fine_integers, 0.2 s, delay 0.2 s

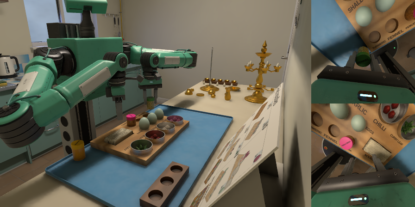R 385 -181 100, 0 0 -100, 70 -71 0, 57. L 375 72 79, 0 0 -100, -71 -71 0, 40. Camera 909 -772 401, -49 81 -32, 86 51 -1
38495,-18054,10020,-29043,-11922,-13,5726,37463,7201,7950,29001,-12027,17,4025

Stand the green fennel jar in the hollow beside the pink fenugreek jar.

37512,-28627,9938,-29049,-11924,11,5726,38592,-1601,7899,29015,-12031,-5,3541
